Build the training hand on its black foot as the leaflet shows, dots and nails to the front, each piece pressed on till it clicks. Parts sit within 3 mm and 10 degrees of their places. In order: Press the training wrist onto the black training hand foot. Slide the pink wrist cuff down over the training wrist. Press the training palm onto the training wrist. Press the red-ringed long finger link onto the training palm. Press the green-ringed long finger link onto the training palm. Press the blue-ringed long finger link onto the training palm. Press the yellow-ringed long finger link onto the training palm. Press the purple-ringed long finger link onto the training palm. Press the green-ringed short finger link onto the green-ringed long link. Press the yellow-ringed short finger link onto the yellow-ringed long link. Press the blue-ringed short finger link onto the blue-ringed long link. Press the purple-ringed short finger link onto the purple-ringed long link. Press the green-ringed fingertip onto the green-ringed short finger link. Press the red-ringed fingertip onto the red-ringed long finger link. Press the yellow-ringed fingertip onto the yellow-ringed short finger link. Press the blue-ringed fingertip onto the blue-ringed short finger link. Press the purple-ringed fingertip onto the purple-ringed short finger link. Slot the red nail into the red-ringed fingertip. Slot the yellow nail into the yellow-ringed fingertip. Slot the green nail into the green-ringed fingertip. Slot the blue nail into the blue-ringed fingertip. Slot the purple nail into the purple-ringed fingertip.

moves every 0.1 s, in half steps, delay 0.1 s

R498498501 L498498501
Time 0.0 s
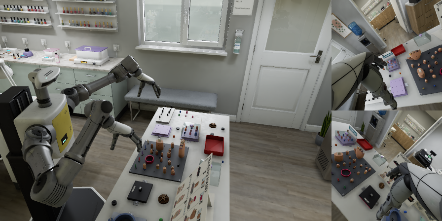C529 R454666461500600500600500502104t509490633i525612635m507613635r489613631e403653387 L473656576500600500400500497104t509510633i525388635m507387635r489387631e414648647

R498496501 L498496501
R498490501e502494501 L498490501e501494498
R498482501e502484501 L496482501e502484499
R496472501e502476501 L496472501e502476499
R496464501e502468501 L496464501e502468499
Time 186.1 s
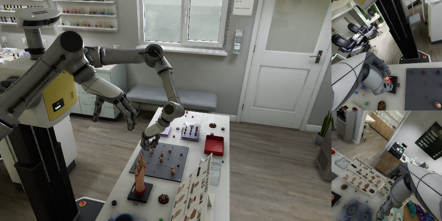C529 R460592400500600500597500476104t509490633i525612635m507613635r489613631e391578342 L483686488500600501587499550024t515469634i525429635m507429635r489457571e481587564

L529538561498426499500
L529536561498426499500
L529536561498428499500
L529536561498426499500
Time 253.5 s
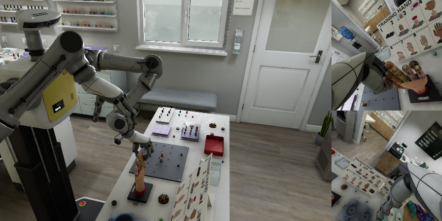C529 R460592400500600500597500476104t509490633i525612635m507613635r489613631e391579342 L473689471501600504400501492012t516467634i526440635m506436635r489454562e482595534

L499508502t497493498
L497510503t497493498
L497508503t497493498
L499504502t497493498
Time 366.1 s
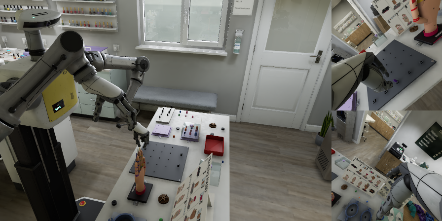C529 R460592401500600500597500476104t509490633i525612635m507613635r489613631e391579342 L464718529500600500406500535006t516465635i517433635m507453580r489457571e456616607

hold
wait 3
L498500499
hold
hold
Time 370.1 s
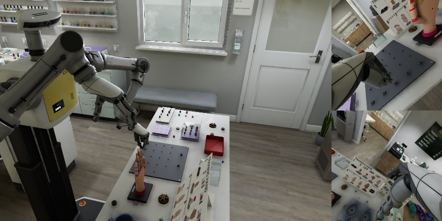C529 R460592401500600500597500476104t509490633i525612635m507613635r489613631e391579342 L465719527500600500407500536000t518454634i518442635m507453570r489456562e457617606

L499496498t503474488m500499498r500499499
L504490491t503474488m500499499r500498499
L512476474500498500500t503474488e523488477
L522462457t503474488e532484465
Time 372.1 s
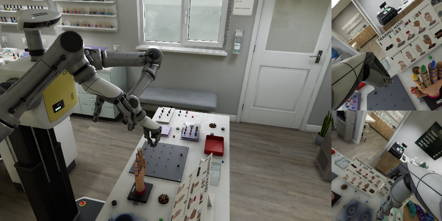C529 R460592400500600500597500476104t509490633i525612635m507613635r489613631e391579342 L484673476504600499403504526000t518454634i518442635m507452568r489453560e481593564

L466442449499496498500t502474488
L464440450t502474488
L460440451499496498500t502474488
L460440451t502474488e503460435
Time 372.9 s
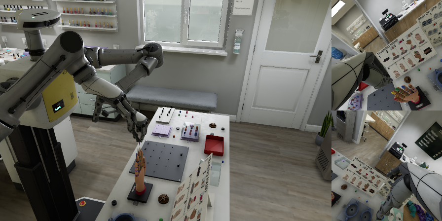C529 R460592400500600500597500476104t509490633i525612635m507613635r489613631e391579342 L469650455505600498402506521000t518454634i518442635m507452568r489453560e482580537

L476488471t502474488
L482510480500498500500t502474488
L489530490t502475488e498520476
L493546496t502475488e500530484
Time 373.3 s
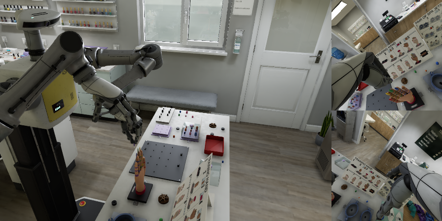C529 R460592400500600500597500476104t509490633i525612635m507613635r489613631e391579342 L465651449506600499402506520000t518454634i518442635m507452568r489453560e481581530

L496558501t502475488e502540491
L498564501t502475488
L499562502t502475488
L497556503t502475488
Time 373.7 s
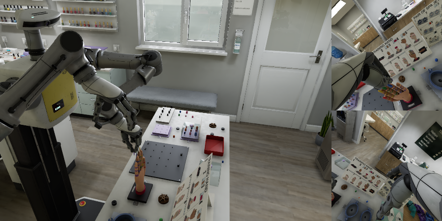C529 R460592400500600500597500476104t509490633i525612635m507613635r489613631e391578342 L465664449506600499402506520000t518454634i518442635m507452568r489453560e481590528

L497536505t502475488
L499518504t502475488
L499504502t502475488
Lt502475488
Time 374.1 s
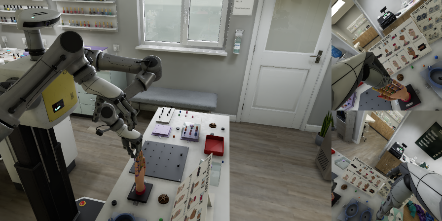C529 R460592400500600500597500476104t509490633i525612635m507613635r489613631e391578342 L465669449506600499402506520000t518454634i518442635m507452568r489453560e481594527

Lt502475488
Lt502475489
Lt502475489
Lt502475489
L499498504t502474488
Lt502474488
Lt502474488
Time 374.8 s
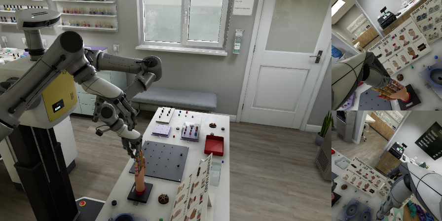C529 R460592400500600500597500476104t509490633i525612635m507613635r489613631e391578342 L465669449506600499402506520000t518454634i518442635m507452568r489453560e481594528

Lt502475488
Lt502475488
Lt502475488
Lt502475489
Lt502475489
Lt502475489
Lt502475488
Lt502475488
Lt502475488
Lt502475489
L497500505t501475489
L499500504t501475489
L501504502499502498500t501475489
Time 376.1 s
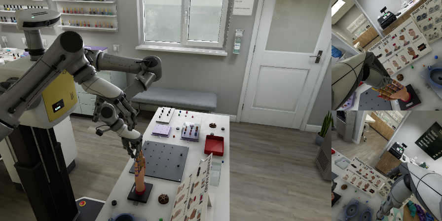C529 R460592400500600500597500476104t509490633i525612635m507613635r489613631e391578342 L465669449506600499402506520000t518454634i518442635m507452568r489453560e481594528

L501510502498504499500t501475488e501500502
L499516502498504499500t501475488e501504502
L499518504t501475489e501510504
L499514502t501475489i505527486e501512502
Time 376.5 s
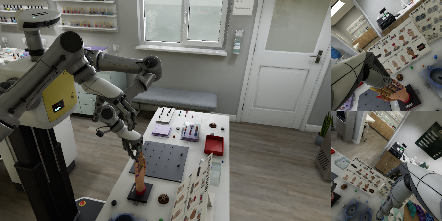C529 R460592400500600500597500476104t509490633i525612635m507613635r489613631e391579342 L465672449507600498403507522000t518454634i518442635m507452568r489453560e481596528

L499508502t501475489e501506502
Lt501475489e501502502
Lt501475489
Lt502475489
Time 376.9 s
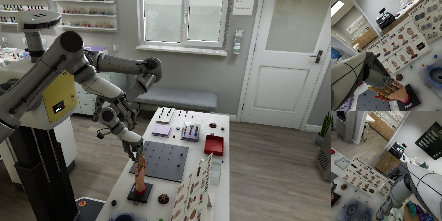C529 R460592400500600500597500476104t509490633i525612635m507613635r489613631e392580342 L465674449507600497403507522000t518454634i518442635m507452568r489453560e481597528

L499498502t502475489
Lt502475489
L499500502t502475489
L499504502t502475489
L499506502t502475489
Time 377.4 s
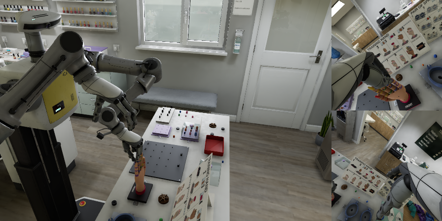C529 R460592400500600500597500476104t509490633i525612635m507613635r489613631e392579342 L465674449507600497403507522000t518454634i518442635m507452568r489453560e481597528

L497510503t502475489
L497514503t502475489
L499516504t502475489
Lt502475489
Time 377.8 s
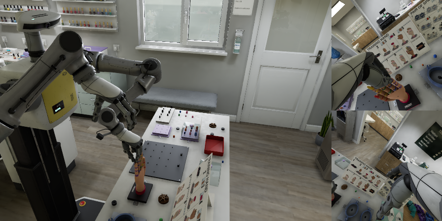C529 R460592400500600500597500476104t509490633i525612635m507613635r489613631e392579342 L465675449507600497403508522000t518454634i518442635m507452568r489453560e481597528

Lt502475489
L499514504t502475489
Lt502475489
Lt503473488i504526487
L499510504t503473488
L499506504t503474488
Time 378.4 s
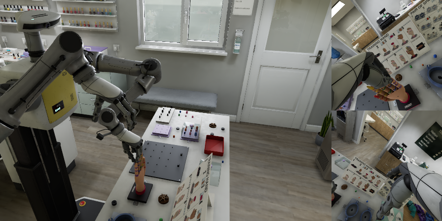C529 R460592400500600500597500476104t509490633i525612635m507613635r489613631e392580342 L465675449507600497403508522000t518454634i518442635m507452568r489453560e481598528

L501502504t503474488
L499498504t503474488
L499496502t503474487
Lt503474487
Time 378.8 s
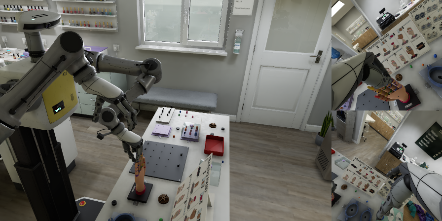C529 R460592400500600500597500476104t509490633i525612635m507613635r489613631e392580342 L466674449507600497403507522000t518454634i518442635m507452568r489453560e481597528

Lt503474487
Lt503474488
Lt503474488
Lt501486495i502514494
Lt500500499i500501500
L497500503t500501500i500499500
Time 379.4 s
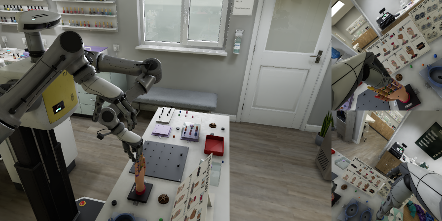C529 R460592400500600500597500476104t509490633i525612635m507613635r489613631e392579342 L465674449507600497403507522000t518454634i518442635m507452568r489453560e481597528

L497502503
Li500499500
L499500502t500500499
L499498502t499505499i499495499m500500501
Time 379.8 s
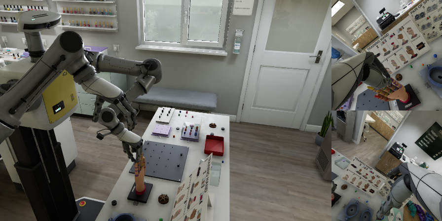C529 R460592400500600500597500476104t509490633i525612635m507613635r489613631e392579342 L465674449507600497403507522000t517456634i518439636m507452568r489453560e481598528

L499496502t498510500i498492499m500499504r500502505
L499494502m500500505
L499490502t499505501i499497501m500501508r500501506
L499478502r500501506
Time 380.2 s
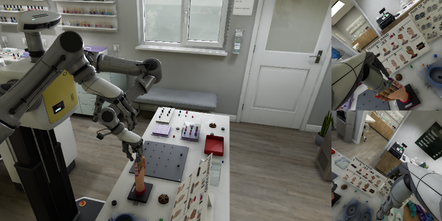C529 R460592400500600500597500476104t509490633i525612635m507613635r489613631e392579342 L465674449507600497403507522007t516465634i517432635m507451572r489455564e481597528

L499460504m500500504r500501505e502466501
L503442503t499504500i499497500m500500502r500502504
L508430500t499508500i500493500m500500502r500501502
L516428498t498511500i499490500
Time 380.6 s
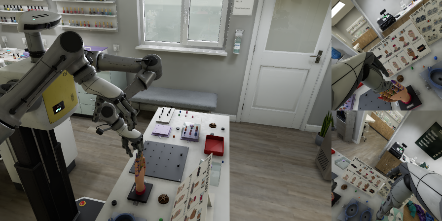C529 R460592400500600500597500476104t509490633i525612635m507613635r489613631e392580342 L466665449507600497403507522009t516467634i516431636m507452578r489457570e481589529

L526430497t498511500i500488500m500500502
L526444495t499510500i500490500e500454515
L516466498m499501501
L506484500
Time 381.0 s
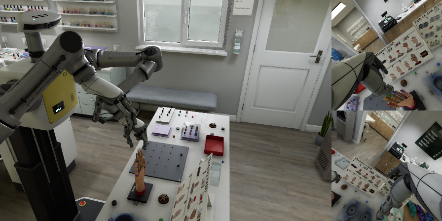C529 R460592400500600500597500476104t509490633i525612635m507613635r489613631e392580342 L470653448507600497403507522027t514479634i516419636m507452580r489457571e481582532

hold
hold
hold
hold
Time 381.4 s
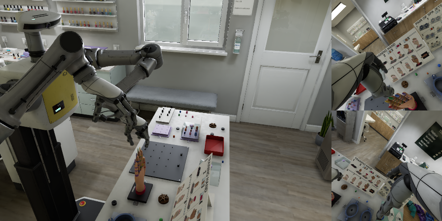C529 R460592400500600500597500476104t509490633i525612635m507613635r489613631e391579342 L471652448507600497403507522031t513482634i516417636m506453580r489457571e481580532

hold
hold
hold
L499498502
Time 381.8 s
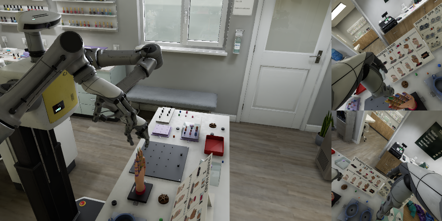C529 R460592400500600500597500476104t509490633i525612635m507613635r489613631e392579342 L471652448507600497403507522031t513482634i516417636m506453580r489457571e481580532

hold
hold
hold
hold
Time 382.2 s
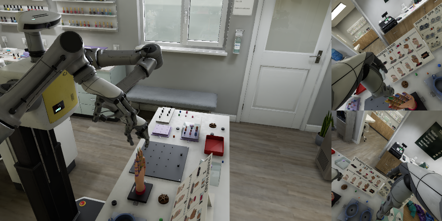C529 R460592400500600500597500476104t509490633i525612635m507613635r489613631e392579342 L471652448507600497403507522031t513482634i516417636m506453580r489457571e481580532

done
